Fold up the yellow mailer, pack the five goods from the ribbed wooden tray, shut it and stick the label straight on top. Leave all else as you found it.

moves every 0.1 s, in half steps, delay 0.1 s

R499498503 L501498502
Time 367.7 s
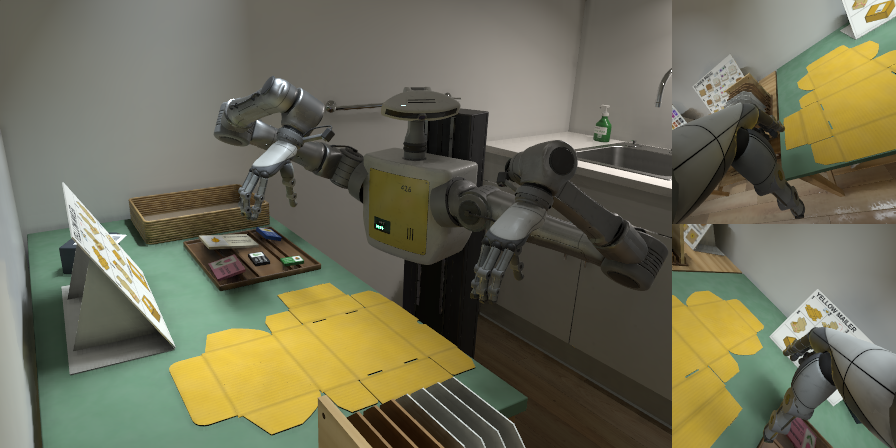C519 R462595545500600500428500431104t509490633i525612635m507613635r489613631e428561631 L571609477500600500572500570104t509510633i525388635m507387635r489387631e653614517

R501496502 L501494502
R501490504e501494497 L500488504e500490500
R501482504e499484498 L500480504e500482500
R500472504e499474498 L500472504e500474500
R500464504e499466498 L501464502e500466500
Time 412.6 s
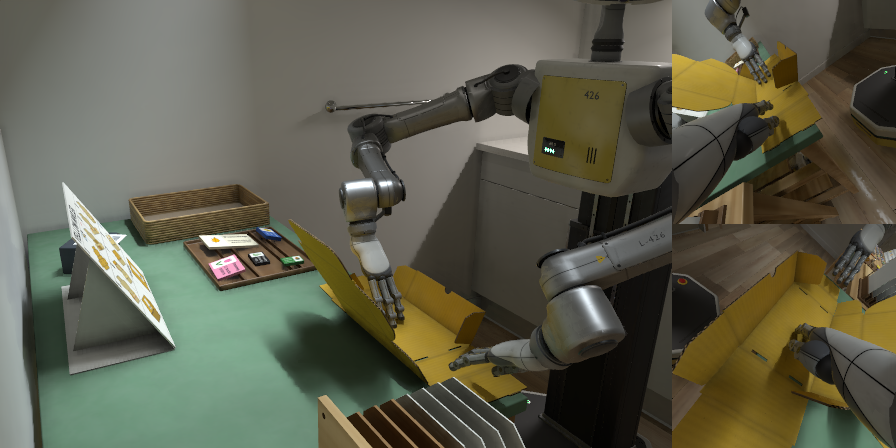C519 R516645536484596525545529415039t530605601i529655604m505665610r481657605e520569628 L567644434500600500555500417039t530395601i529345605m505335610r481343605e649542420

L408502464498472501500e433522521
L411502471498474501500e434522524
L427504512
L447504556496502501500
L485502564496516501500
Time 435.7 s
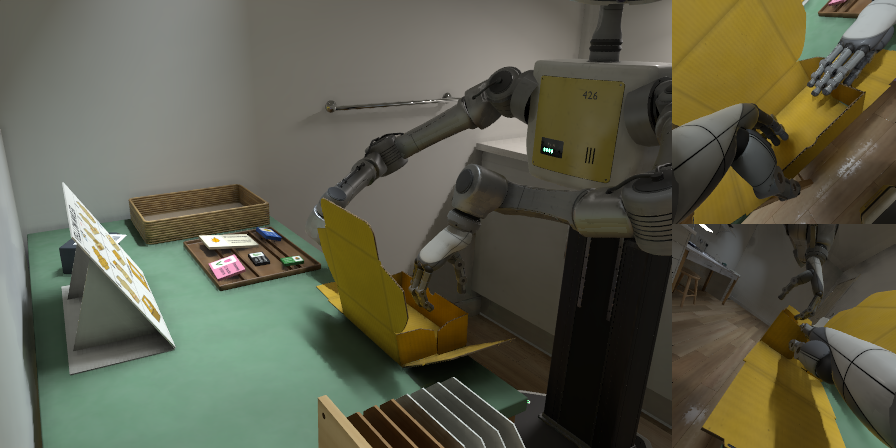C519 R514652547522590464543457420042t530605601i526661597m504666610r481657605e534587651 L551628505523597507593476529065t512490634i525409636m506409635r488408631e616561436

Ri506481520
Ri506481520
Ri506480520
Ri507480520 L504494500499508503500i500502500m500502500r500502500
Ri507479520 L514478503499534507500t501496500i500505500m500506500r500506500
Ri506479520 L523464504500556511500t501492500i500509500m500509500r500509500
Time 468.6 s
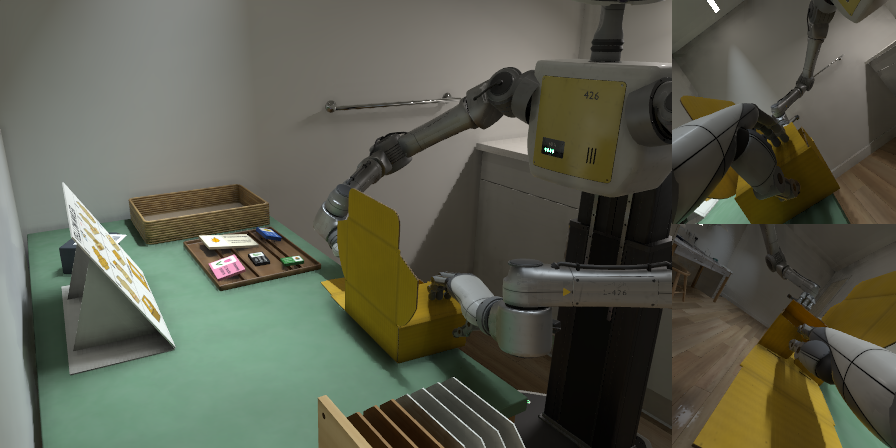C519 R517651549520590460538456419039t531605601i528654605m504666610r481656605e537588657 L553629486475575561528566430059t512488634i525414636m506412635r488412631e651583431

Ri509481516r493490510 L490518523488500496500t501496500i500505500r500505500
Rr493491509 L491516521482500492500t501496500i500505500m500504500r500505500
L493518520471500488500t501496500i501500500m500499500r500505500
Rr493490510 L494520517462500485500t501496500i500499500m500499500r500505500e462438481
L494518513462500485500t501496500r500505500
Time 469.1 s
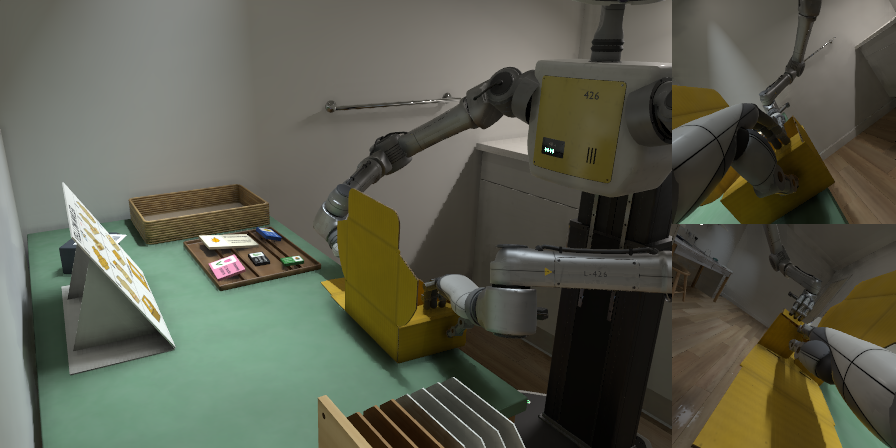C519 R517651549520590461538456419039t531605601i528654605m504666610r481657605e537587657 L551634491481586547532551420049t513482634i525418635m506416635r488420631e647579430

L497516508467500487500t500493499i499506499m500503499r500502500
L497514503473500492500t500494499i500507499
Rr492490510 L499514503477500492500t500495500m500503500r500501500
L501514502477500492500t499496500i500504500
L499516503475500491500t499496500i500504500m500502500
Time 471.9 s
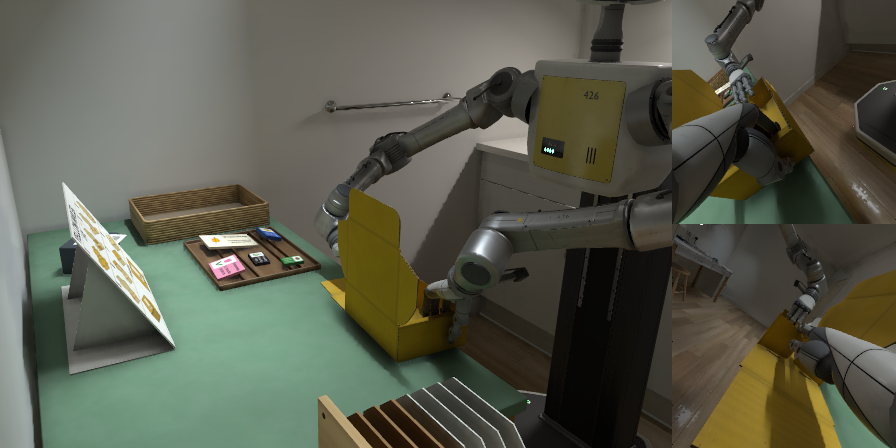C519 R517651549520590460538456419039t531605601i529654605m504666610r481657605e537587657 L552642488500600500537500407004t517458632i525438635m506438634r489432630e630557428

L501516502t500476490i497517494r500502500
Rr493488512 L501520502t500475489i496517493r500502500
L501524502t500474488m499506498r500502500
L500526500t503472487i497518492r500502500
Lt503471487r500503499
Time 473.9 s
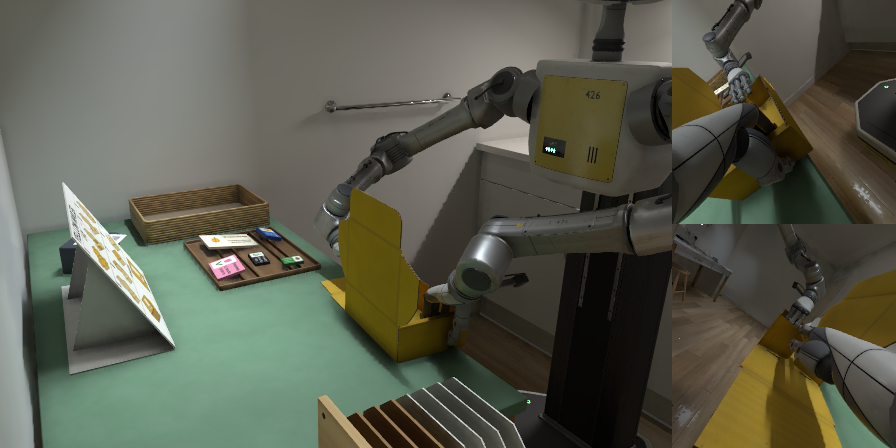C519 R517651549519590460538456419039t531605601i529655604m504666610r481657605e537588657 L552645488499600500537501407003t517458632i521440634m507440632r489440629e630559428

Rr493490509 Lt504465481
Lt504465482
Ri508482516r493490509 Lt504465482
Rr493491509 Lt504465482
Lt504466483i500521491m499507498
Ri509482516 L501522502t503473488i501516493m499505499r500501500
L503510501t502479492i500513495m500503500r500500501
L503508503t501483494i499511496m500502499r500499501
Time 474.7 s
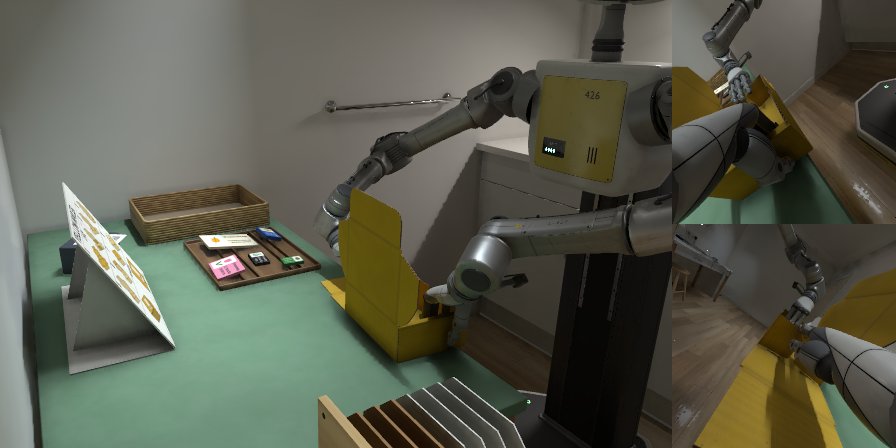C519 R517651549520590461538456419039t531605601i529655604m504666610r481657604e537588657 L552645488499600500537501407003t517459632i524439634m506439633r489439630e630559429

Ri508481517 L506510504t501486495i499510496m500502499
Rr493489511 L508518503t501487496i500509497m500501500r500501500
L510526504t501488496i500508497e497508503
L510524504t501489497i499507498
Lt501490497m500501500
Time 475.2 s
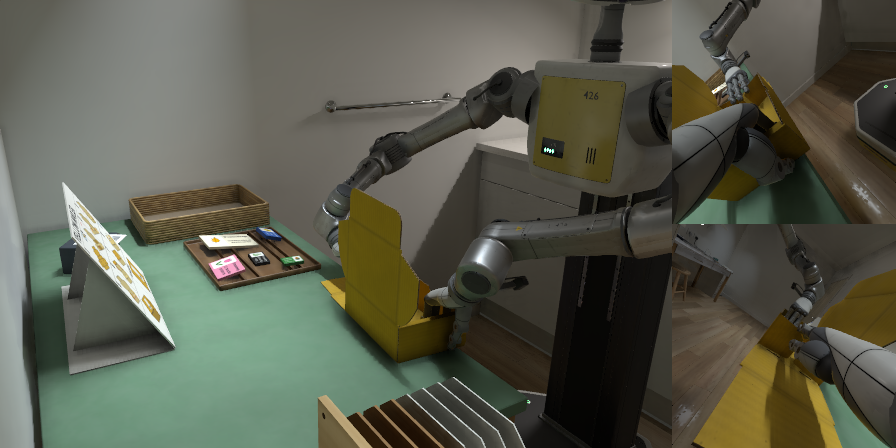C519 R517651549519590461538456419039t531605601i529655604m504666610r481657604e537587657 L552646488499600500537501407005t517460633i525439634m506439634r489439631e630559428

L507516501t501490497
Ri507481517r493488511 Lt501490497
Lt501489497i500505499
Lt501490497
Rr493489511 Lt501490497
R505508507 Lt501490497
R507480501512502504500i507481518 Lt501490497
R515456483513512506500e481452516 Lt501490497
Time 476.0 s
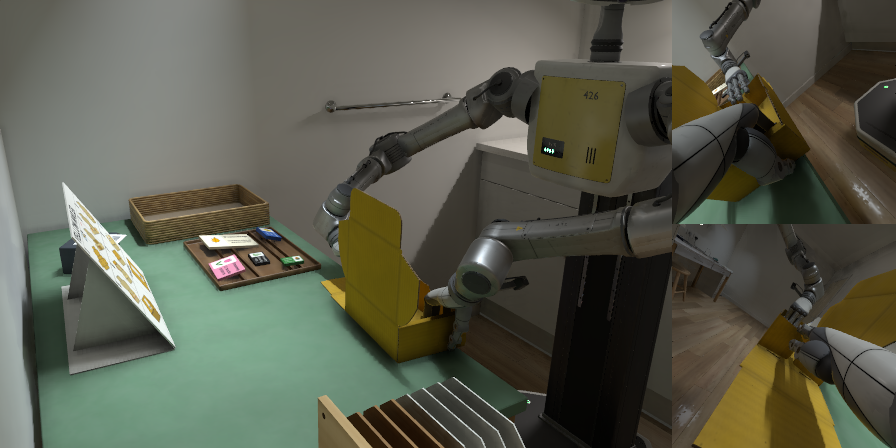C519 R517650549519590461538456418038t531605601i529653607m504666610r480655607e537587658 L552646488499600501537501407005t517461633i524440635m506439634r489440631e630559428

R525438462509522507500i506487510r496493507e476440516 Lt501490497
R533438437504520505500i504494503r501502498 Lt501490497
R533454422501516504500i495511490r506506494 Lt501490497
R531476410i494516487r506508492 Lt501490497
R528494403497502503500i493513489 Lt501490497
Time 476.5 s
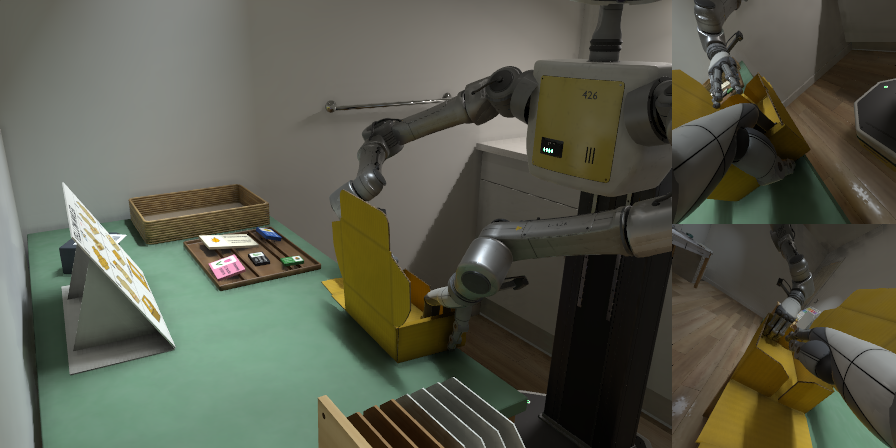C519 R522637537512593464526462411031t531605601i535639619m504666610r477647616e531576657 L552646489499600500537501407005t517461633i524440635m506439634r489440631e630559428

R525504401i497509491r501506493 Lt501490497
R525506401r500505495 Lt501490497
R526510405 Lt501490497
R526514410r500504495 Lt501490497
R523528424r500503496 Lt501490497
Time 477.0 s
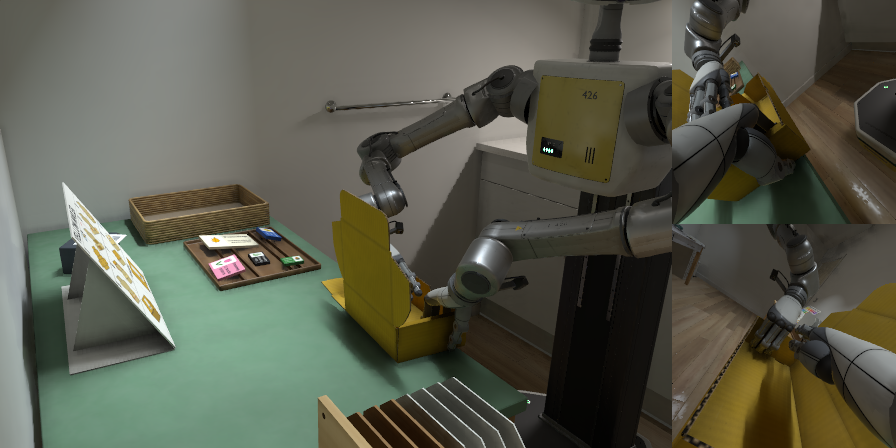C519 R529638511511592463526462411039t531605601i529655605m504666610r481654609e528585636 L552646489499600500537501407005t517461633i524440635m506439634r489440631e630559428

R518536439r500504495 Lt501490497
R511526463r500504495 Lt501490497
R506510487 Lt501490497
Rr500502498 Lt501490497
Lt501490497
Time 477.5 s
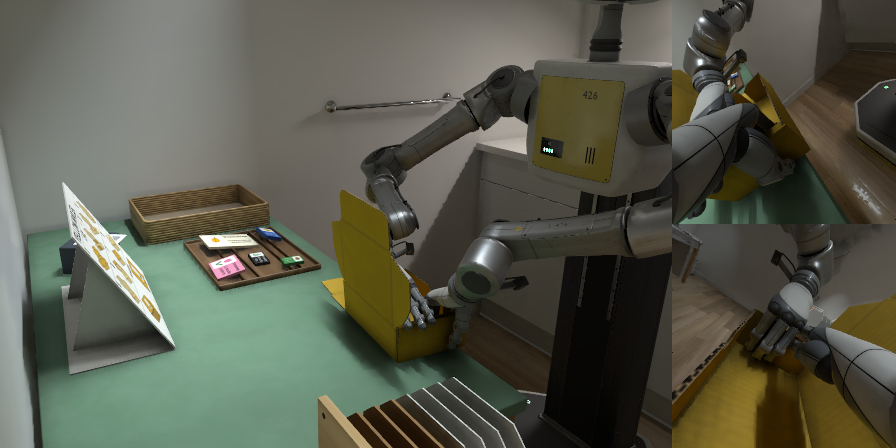C519 R533644497510592463526461411039t531605601i529655604m504666610r481655607e530591623 L552646488499600501537501407005t517461633i524440635m506439634r489440631e630559428

Ri501499500r499502497 Lt501490497
Rr499502497 Lt501490497
R503500501500500500500i501500500r500500499 Lt501490497
R503500501497500499500r500499501 Lt501490497
R501502502 Lt501490497
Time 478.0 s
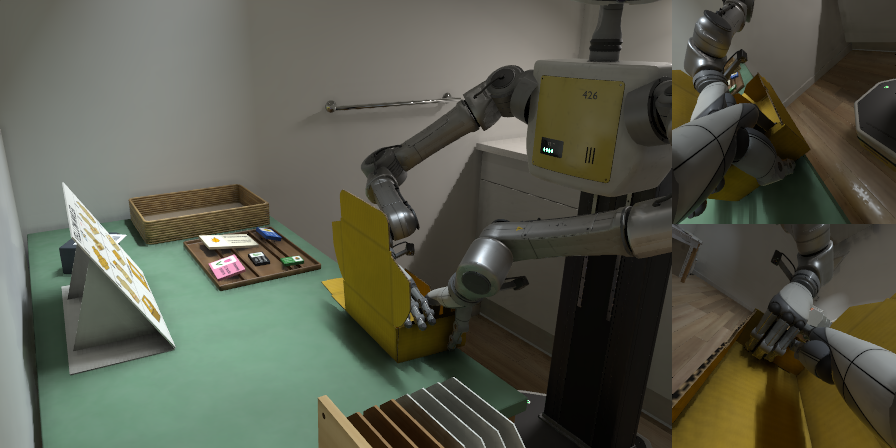C519 R533645497510592463525461411039t531605601i529654604m504666610r481658604e530592623 L552646488499600501537501407005t517461633i524440635m506439634r489440631e630559428

R501510502497502499500i500500501 Lt501490497
R503516501 Lt501490497
R502516499500500500500 Lt501490497
R500516500i500499500 Lt501490497
R501518502 Lt501490497
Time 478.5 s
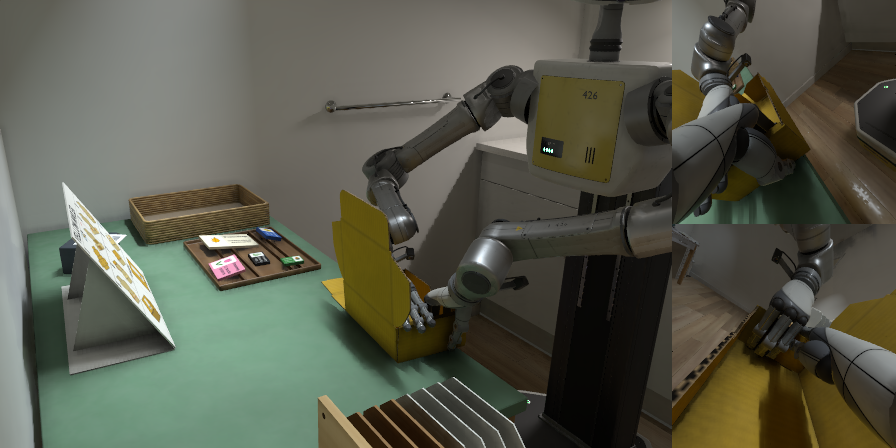C519 R533647497511591460524459412040t531605601i529657603m504666610r481657604e531593623 L552646488499600501537501407005t517461633i524440635m506439634r489440631e630559428

R501520502 Lt501490497
Rr500498502 Lt501490497
Lt501490497
R501516504i500496504m501499501r500497503 Lt501490497
Ri500496505 Lt501490497
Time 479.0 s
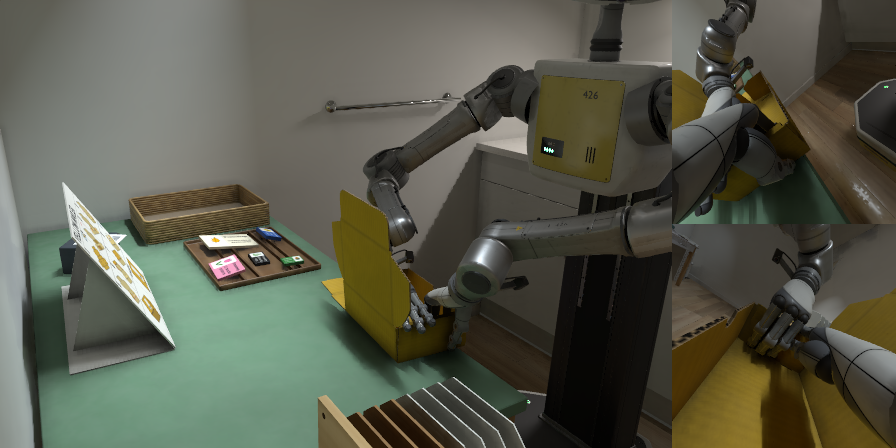C519 R533648497511590458524457413041t531605601i529658600m504666610r481657604e532593623 L552646489499600501537501407005t517461633i524440635m506439634r489440631e630559428

Ri500495505r501497504 Lt501490497
Ri500495505 Lt501490497
R501518502i500495505 Lt501490497
R501522502i500495504 Lt501490497
R501526504i500496504 Lt501490497
R501526504i500497502r500495506 Lt501490497
R501526504i500496502 Lt501490497
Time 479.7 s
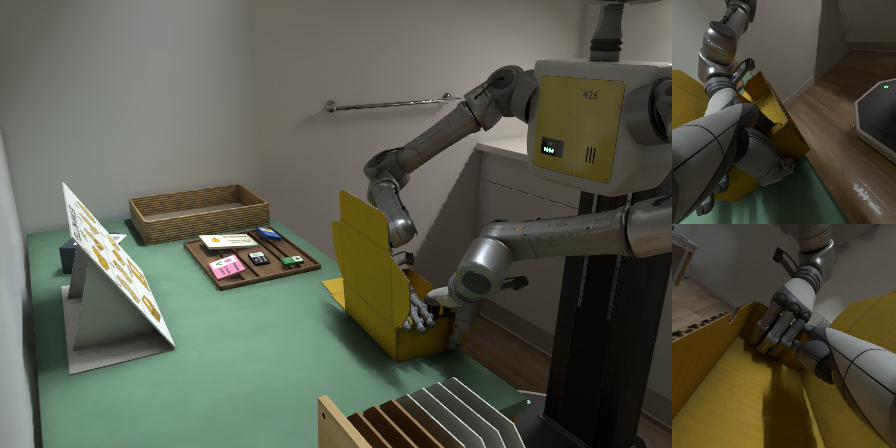C519 R533649497511590458524456413041t531605601i529657601m505668608r481660601e532594623 L552646489499600501537501407005t517461633i524440635m506439634r489440631e630559428

Rm500496504 Lt501490497
Ri500495505r500492510 Lt501490497
Ri500496506 Lt501490497
Ri500495506r500491511 Lt501490497
Ri500495507m500496505r500490512 Lt501490497
Rm500496506r500489513 Lt501490497
Ri500494508m499495506r500489513 Lt501490497
R501526504i500494508m499495507r500488514 Lt501490497
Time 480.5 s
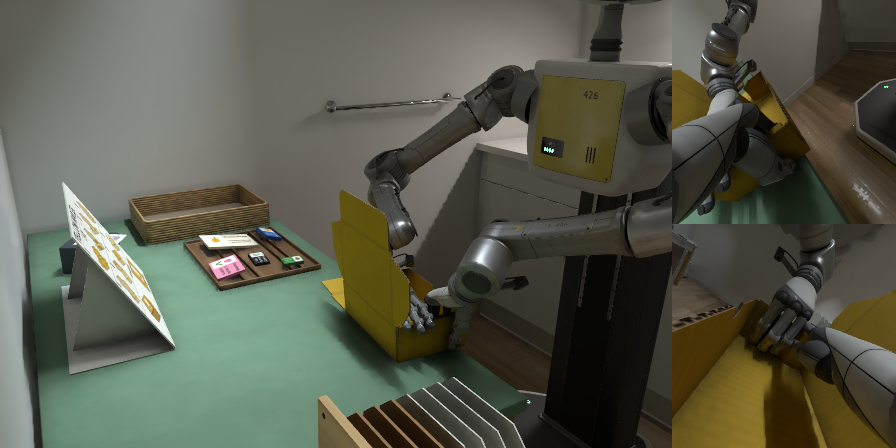C519 R533649497510589457524455414041t531605601i529657601m505668607r481661600e532594623 L552646489499600500537501407005t517461633i524440635m506439634r489440631e630559428

R501530504m500494508r500487514 Lt501490497
R501534504m500493508r501486515 Lt501490497
R501538504i501493508m500491510r501486515 Lt501490497
Ri501493509m500491510r501485515 Lt501490497
Rm500492509r501485516 Lt501490497
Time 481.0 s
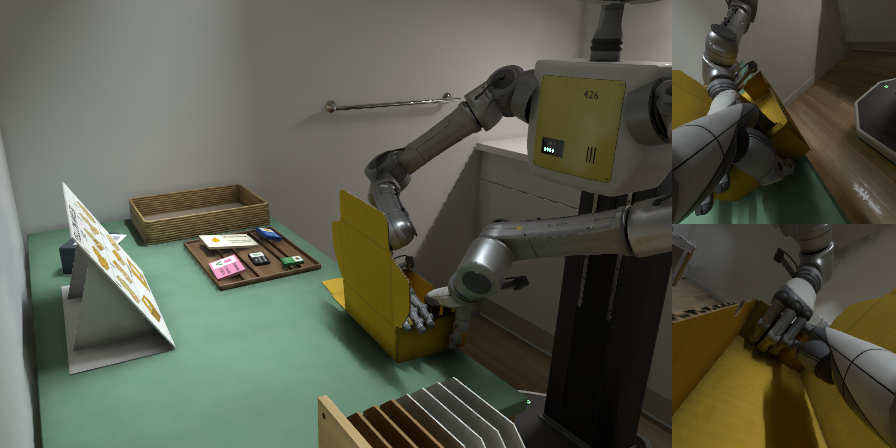C519 R533649497510588455524453415041t531605601i529657601m505668608r481659602e533595623 L552646489499600500537501407005t517461633i524440635m506439634r489440631e630559428

Ri500492510m500492509r501484516 Lt501490497
Ri500489512m500492509r501484516 Lt501490497
Ri500489513m500492509r501483516 Lt501490497
Ri500488513m500492509r501483516 Lt501490497
Ri500488513r501484516 L499500498500500500500t501490497
Rm500492508r501484516 Lt501490497
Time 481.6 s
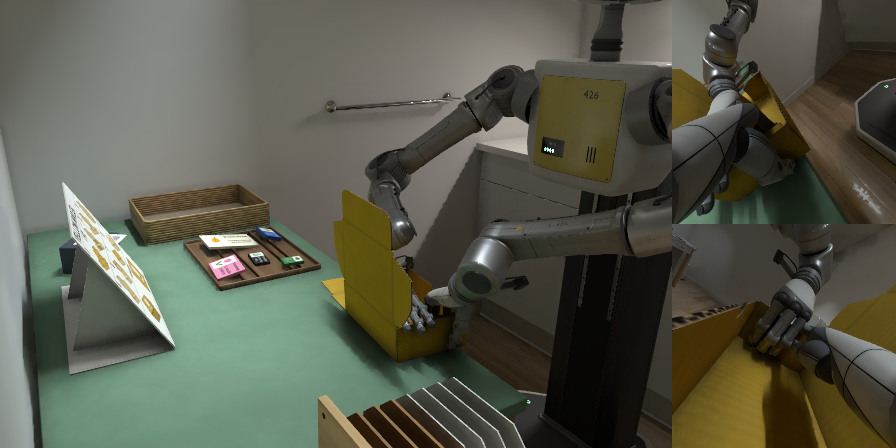C519 R533649496511588454524453415040t531605601i529657602m504666610r481657604e533595623 L552646488499600500537501407005t517461633i524440635m506439634r489440631e630559428

Ri500488513 L500502500t501489497i499508497
Lt501490497m500502499
Ri500488513 L500500500t501490497
Ri500488512 Lt501490497
Lt501490497
Ri500488513m500495506 Lt501490497
Ri500488513m500495505 Lt501492498i499506498m500501500
Ri500487513m500496505r501483515 Lt500497499i500502499
Ri500488512r501483515 Lt500501500i500499500m500499500
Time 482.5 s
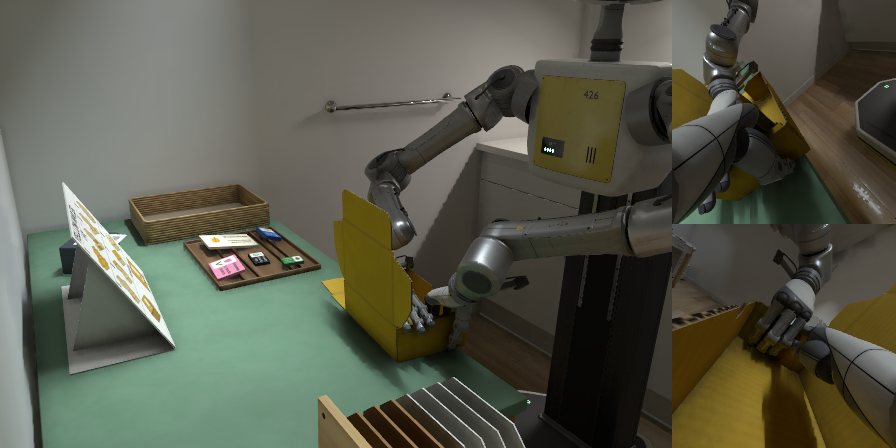C519 R533649496511588454524452415039t531605601i529657603m505664611r481657605e533595624 L552646488499600500537501407006t517461634i525439635m507439634r489439631e630559428

Ri500488512 Lr500499500
R501540508i500487513m500495505r501484515 Lt500501500i500499500m500499500r500498500
Rm500496505 Lm500499500r500498500
Rm501495505 Lt500502500i500497500m500497500r500497500
Rm501496505r501484515 Lt499506500i500492500m500493500r500492500
Rm500494506 Lt498510500i500490500m500490501r500489500
Rm500496504 Lt498509500i500491500m500491501r500490501
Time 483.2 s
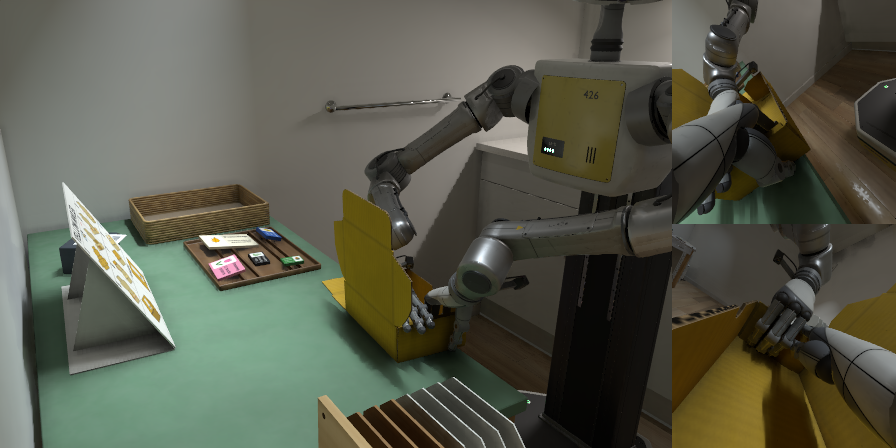C519 R533649496511588454524452415039t531605601i529655604m505666610r481656605e533595623 L552646488499600500537501407015t516465634i525434635m507434634r489434631e630559428

Rm500495505
Li500497500m500497500
Lr500499500
Ri500486514
R501538508
R501522508m500497503 L503504501
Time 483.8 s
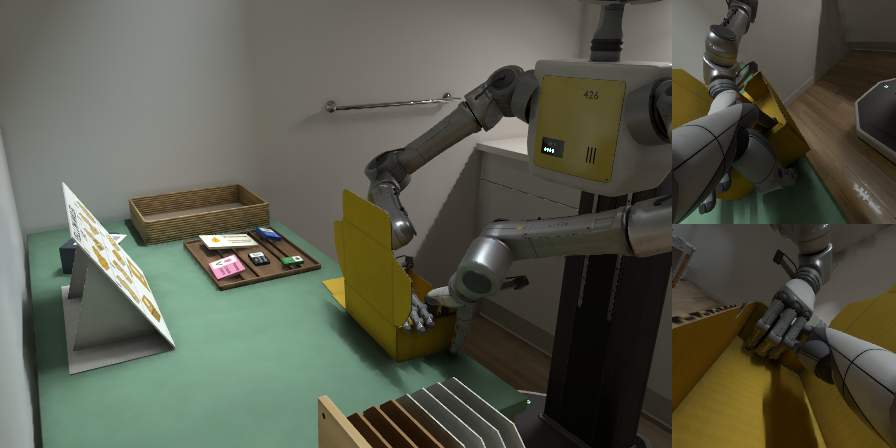C519 R533649496511588454524452415039t531605601i529655604m505665611r481656605e533595624 L552646488499600500537501407034t515474634i525424635m507424635r489424632e630559428

R501504508 L504508500499500498500
R500480506r501485514 L506506500
R500456506i500489510m500502499r501488512 L504502500
R500438504i500492507m500503497 L500500500
R501426502i500503497m500502497r500499501 L495498498i500501500
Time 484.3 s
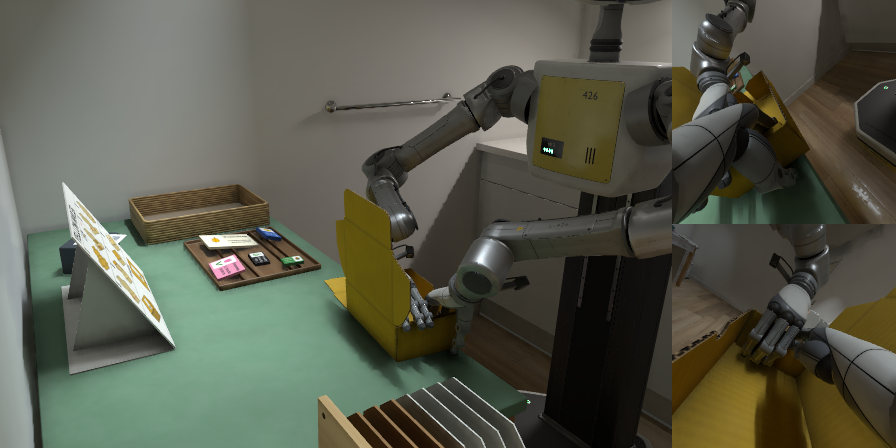C519 R533643497511591459524458413032t531605601i529643617m505663613r481645617e531592625 L553646488500600501537501407034t515474634i525423635m507424635r489424632e631559428

R504424500i500510491m500501498r499510490
R504424500t500501499i500510491r499513487 L500498500
R503424503i500508492r500511489 L501478502
R500428506i500505495 L501452502
R497448536510498503500 L501436504
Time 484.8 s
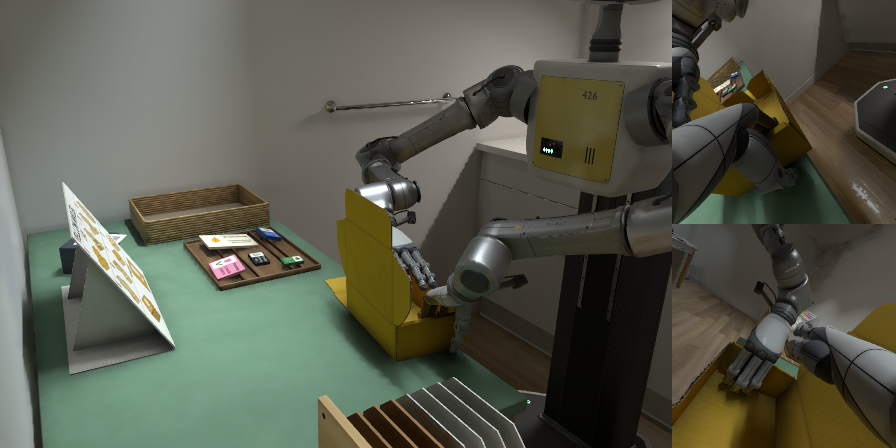C519 R533623497511591461524460412038t530605601i529652608m505665610r481655607e526585626 L552644488500600500537500407034t515474634i525424635m507424635r489424632e630558428

R494472569522496506500 L503434503499498498500
R489488591527496508500 L501426504499496498500e500458494
R486500598529496508500 L501424502500494500500e503452492
R487504600529496508500i500496503 L501450502
R488512600532496509500i503496505 L500478500
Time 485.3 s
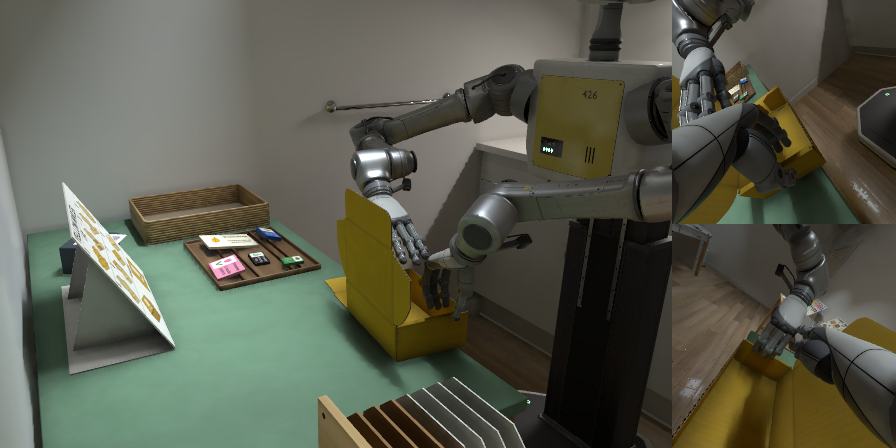C519 R529615516506597478528477407041t530605601i526659600m505665610r481657605e522570638 L552625488500600500540500408034t515474634i525424635m507424635r489424632e632546425

R485506597532496509500i501500499
R486506598532496509500
R488506598531496507500
R486508598528496506500e504452537
R478512600517496504500e515458554
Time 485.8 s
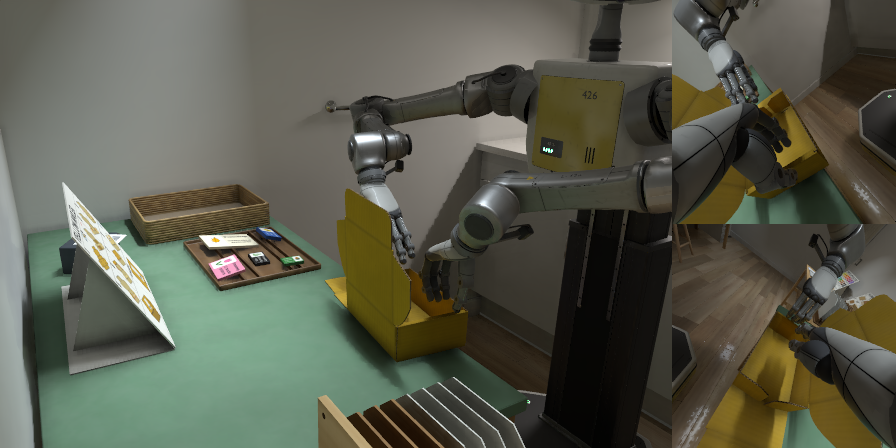C519 R525617544498600505532505405039t530605601i529655604m505665610r481657605e522557652 L552623488500600500540500409034t515474634i525424635m507424635r489424632e633544425

R471518600504496500500e528466569
R467522600495496498500
R464524597490496496500
R463526595486496493500
R463526590487498494500 L501498502497500499500
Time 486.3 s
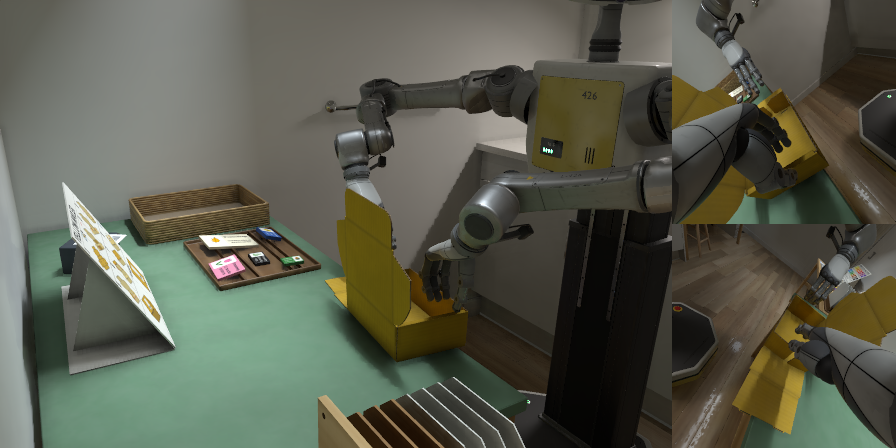C519 R516622571497600507535507407039t530605601i529655604m505665610r481657605e530547671 L552623488500600500540500409034t515474634i525424635m507424635r489424632e633545425

R478516557492500497500 L499484509478492487500
R493504520 L498466516455482475500
L495456519445478470500
L495458519446478472500
L498470512463486483500
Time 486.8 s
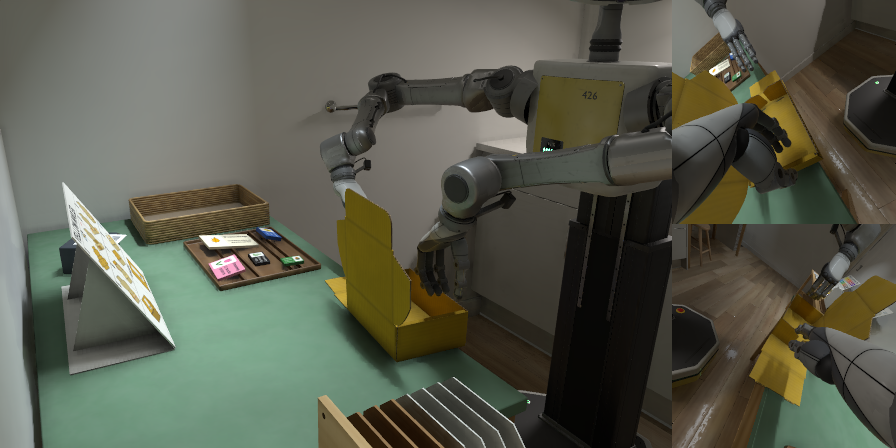C519 R511626583500600500536500407039t530605601i529655604m505665610r481657605e536545679 L552617490517595474547469417034t515474634i525424635m507424635r489424632e620535430

hold
hold
hold
hold
hold
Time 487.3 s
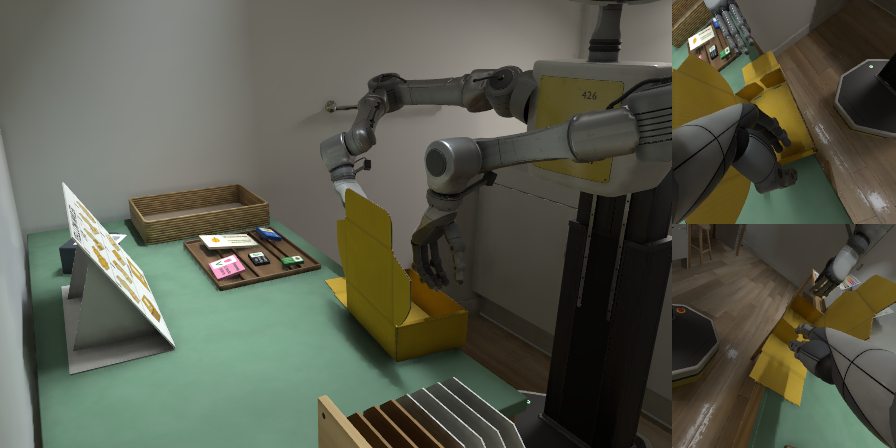C519 R511626583500600500536500407039t530605601i529655604m505665610r481657605e536545679 L552613490526588461549453427034t515474634i525424635m507424635r489424632e612530435

R501500502
R503498503 L504500500
hold
hold
R502498499
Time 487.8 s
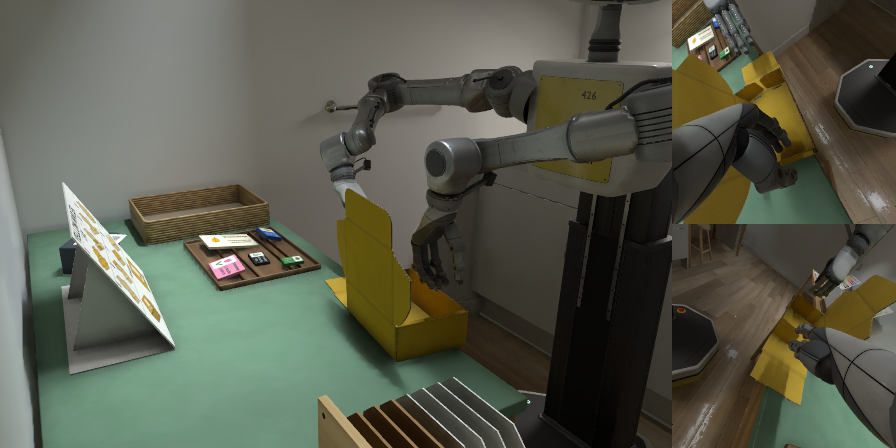C519 R511626584500600500536500407039t530605601i529655604m505665610r481657605e536545679 L552613491526588461549453427034t515474634i525424635m507424635r489424632e612530435

hold
Lt500498500i500497501
Lt502488500i501479500m500488503r500495501
Lt507459494i503454493m500461504r499475502
Lt512437478i503436476m499429488r497454497
Lt513438467i502451475m498435477r494441483
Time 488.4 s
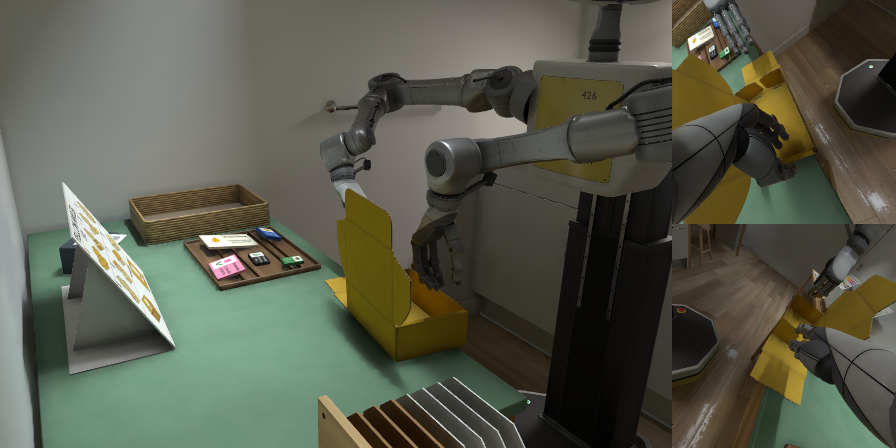C519 R511626583500600500536500407039t530605601i529655604m505665610r481657605e536545679 L552613491526588461549453427039t517458634i527399635m507407640r488414633e612530435

Lt508465476i501472479m498462479r494454478
Lt503487489i500488489r496475483
Lt501496497i500494494m500491492r498489491
Lt501496496m500493493r499492492
R504508500 L504516500
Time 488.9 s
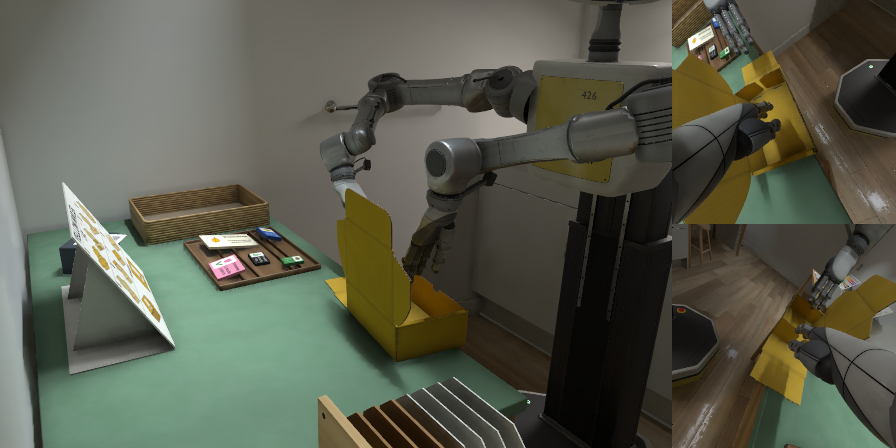C519 R511626583500600500536500407039t530605601i529655604m505665610r481657605e536545679 L552613491526588461549453427041t529399605i529345605m505339615r481349611e612530435

R506530504500498500500 L504556500500502500500
R509548505 L504584500500504500500t500499500
R510552504 L505592502e486560512
R511548500 L504584500501502502500e491554510
R515544490 L506566500501502502500t500500499e493544509
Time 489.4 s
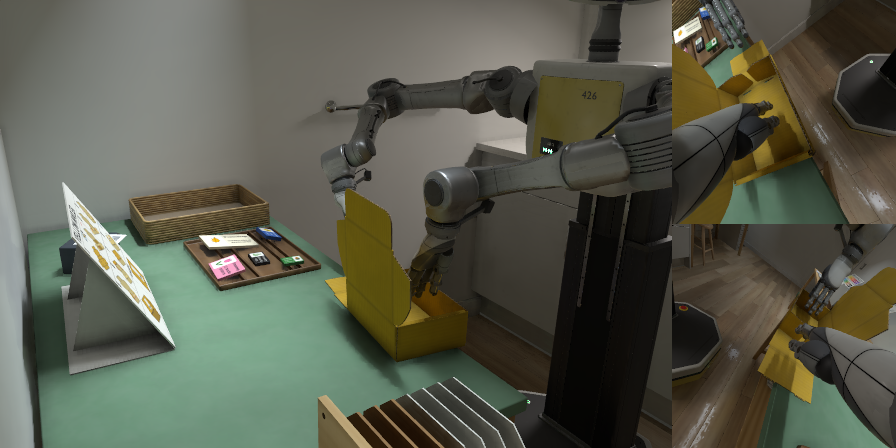C519 R512635584500600500537500407039t530605601i529655604m505665610r481657605e536550678 L552629491526588460547452426040t530396602i529345605m505335611r481344605e610540437

R517538478 L507554495
R518532469 L509546490
R521524461 L513538488
R525512451 L510534492
R524506447 Lm499504505
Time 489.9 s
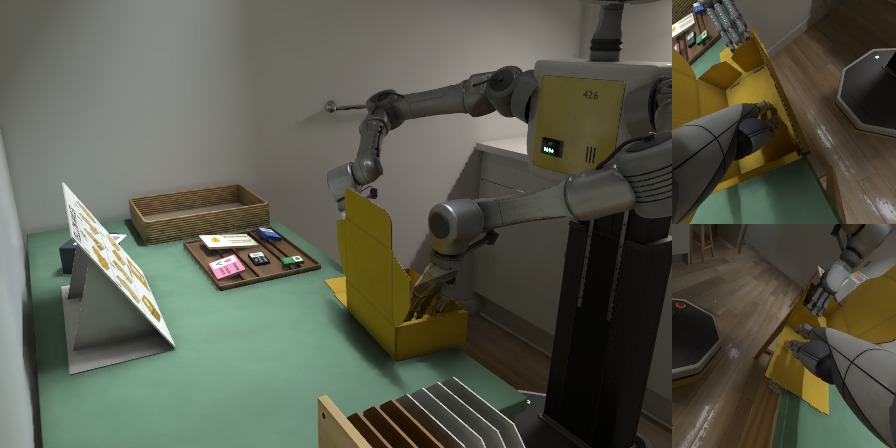C519 R516645578500600500537500407039t530605601i529655604m505665610r481657605e534558673 L553641490522591464549458424042t530396601i529345605m505331606r481344605e613549436

R520504449e482518466
R519506451e484520466 Lm497505507
R519510451 Lm497506507
R517512450i500500501 Lm496507508
R515512451 Lm496507508
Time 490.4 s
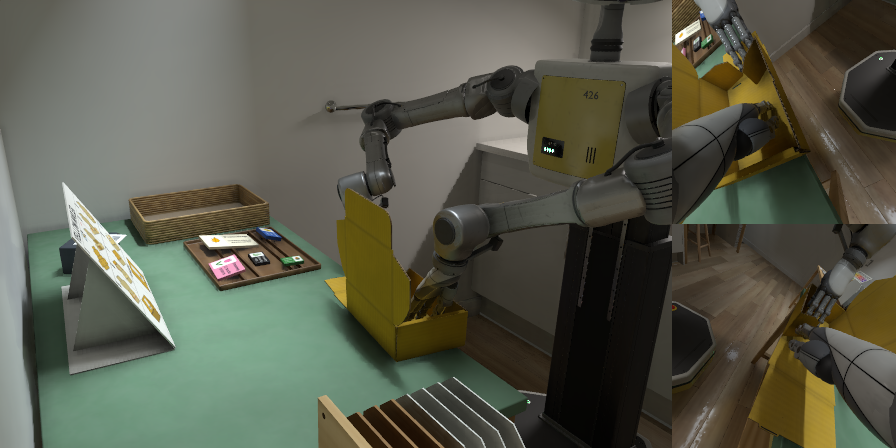C519 R523648564500600500537500407039t530605601i528654605m505665610r481657605e531565665 L553643489520592466550461422042t530396601i529345605m506330605r481344605e614550435

R512508461i501501499
R507502480 L504516500484500487500m496507508
R503500497
Ri502501499 Lm496507509
Lm496507509
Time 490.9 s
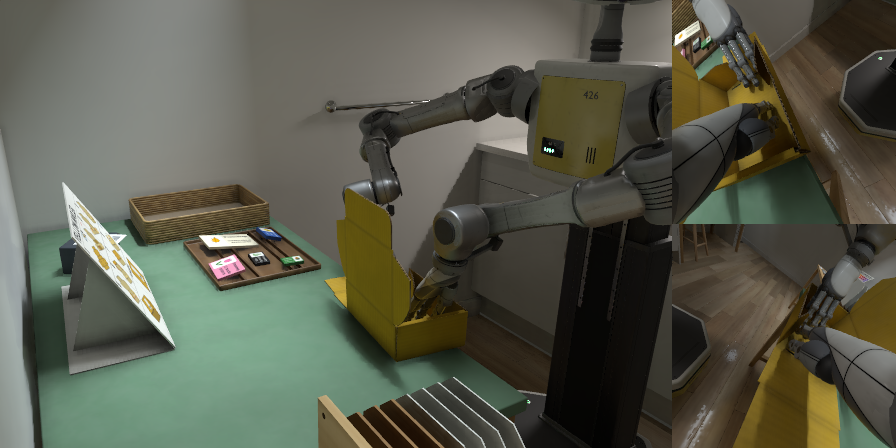C519 R525650556500600500537500407039t530605601i528655605m505665610r481657605e529570659 L553643489520592466549461422042t530396601i529345605m506331605r481344605e614550435

Lm496509510
Ri501501499 Lm496511512
Ri501500499
L506518500
Lm495511512
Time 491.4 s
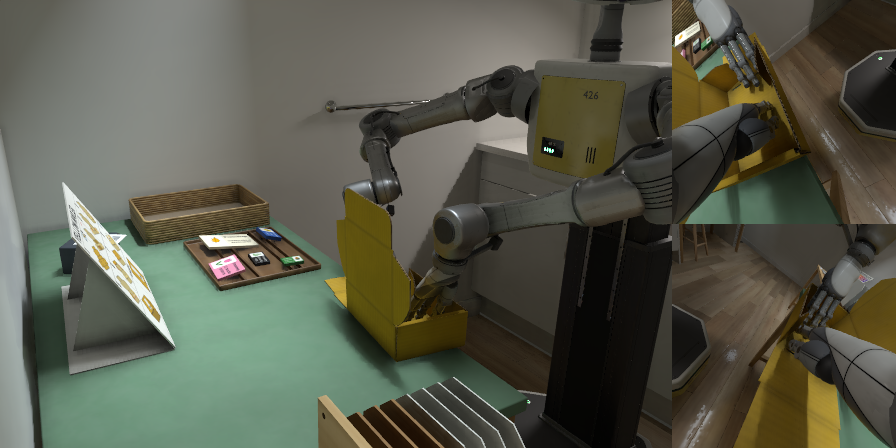C519 R525650556500600500537500407039t530605601i529655604m505665610r481657605e529570659 L553642490519592466549461422041t530396601i529345605m505332607r481344605e614550435

R492496518 Lm496512513
R476490557i501499501
R464486586 Lm496513514
R460484594i500500501 Lm496514515
R453486577
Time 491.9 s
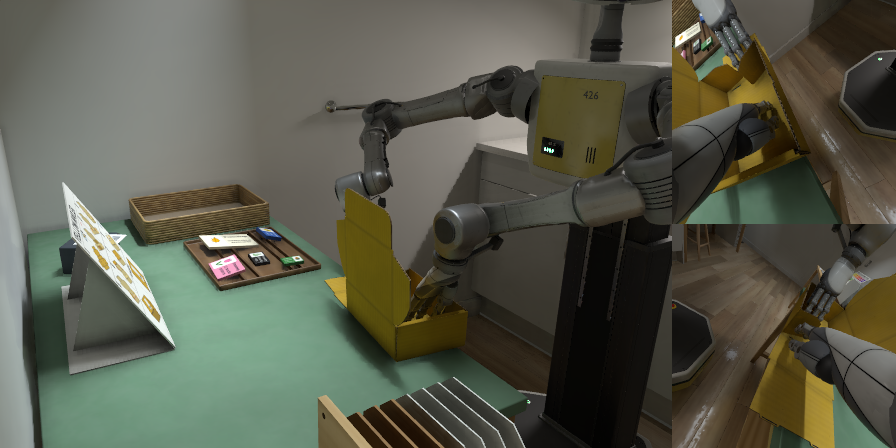C519 R519647570500600500537500407039t530605601i530654605m505665610r481657605e531564667 L553642490519592466549461422041t530396601i529345605m504333608r481344605e614550435

R440490539i499500500 Lm497514514
R436496498 Lm498513513
R449498460
R473500440 Lm498514514
R500502435e475516450
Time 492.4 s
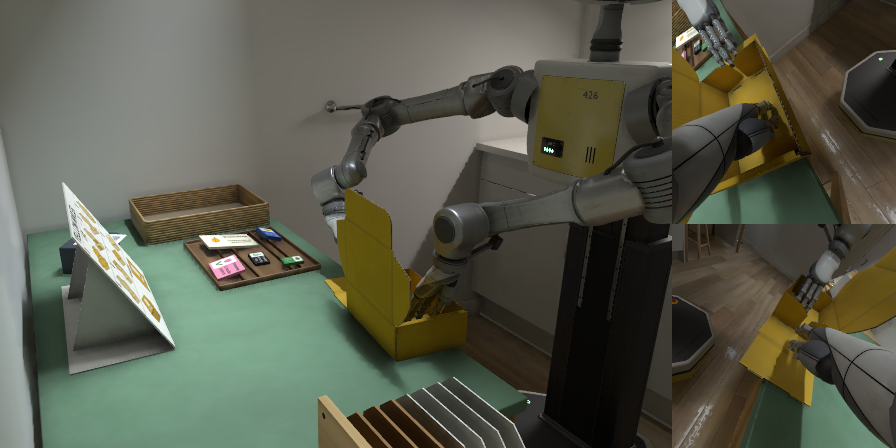C519 R505646572500600500537499407039t530605601i529655605m505665610r481657605e530561667 L553642490519592466549461422041t530396601i529345605m505333609r481344605e614550435

R516506439
R524510443
R527512444
R526512446r499501499
R521510455 Lm498515514
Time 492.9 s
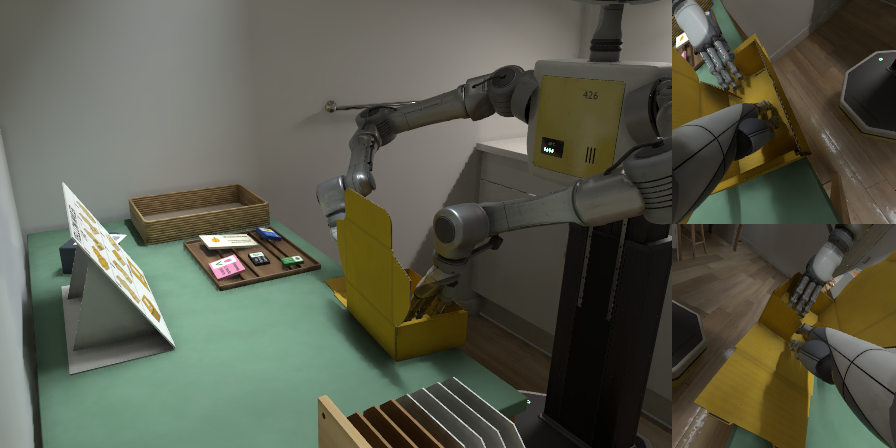C519 R510648556500600500537500407039t530605601i529655604m505665610r482656606e526566655 L553642490519592466549461422041t530396601i529345605m504333609r481344605e614550435

hold
R502502495r499500499
hold
Rr499501498 Lm498516515
Rr499500500
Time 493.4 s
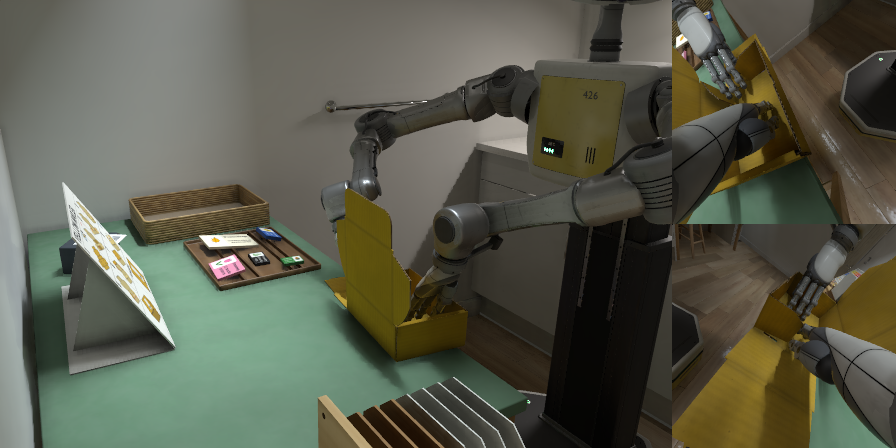C519 R512649551500600500537500407039t530605601i529655604m505665610r481657604e526569652 L553642490519592466549461422041t530396601i529345605m504334609r481344605e614550435

hold
Rr499499500
Lm498516516
Rr499499500
Rr498501499
Rr498502498 Lm498517516
hold
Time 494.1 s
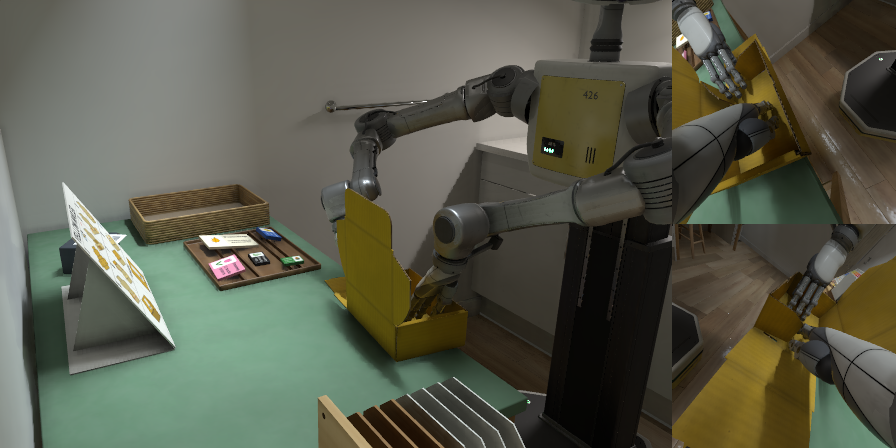C519 R512649551500600500537500407039t530605601i529655604m505665610r481656605e526569652 L553642490519592466549461422041t530396601i529345605m504334609r481344605e614550435

Rr499501500
hold
Rr500499502
Ri501500500
R499500498 Lm498517516
